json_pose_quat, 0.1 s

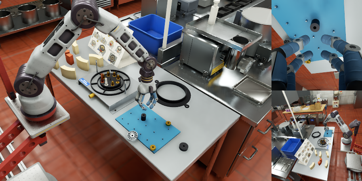R 714 -344 120, -11 -18 -98, 95 -29 -6, 21, tips 18 -21 146, 18 16 146, -18 16 146, -18 -17 146. Base. Camera 31 -973 1012, 52 55 -65, 74 -67 3
{"arm": {"position": [0.714, -0.344, 0.120], "rotation": [0.040, 0.798, 0.593, -0.101], "gripper": 0.021, "thumb": [0.018, -0.021, 0.146], "index": [0.018, 0.016, 0.146], "middle": [-0.018, 0.016, 0.146], "ring": [-0.018, -0.017, 0.146]}, "base": [0.000, 0.000, 0.000]}

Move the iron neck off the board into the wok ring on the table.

{"arm": {"position": [0.708, -0.342, 0.110], "rotation": [0.025, 0.888, 0.458, -0.045], "gripper": 0.024, "thumb": [0.018, -0.020, 0.146], "index": [0.018, 0.020, 0.146], "middle": [-0.018, 0.020, 0.146], "ring": [-0.018, -0.021, 0.146]}}
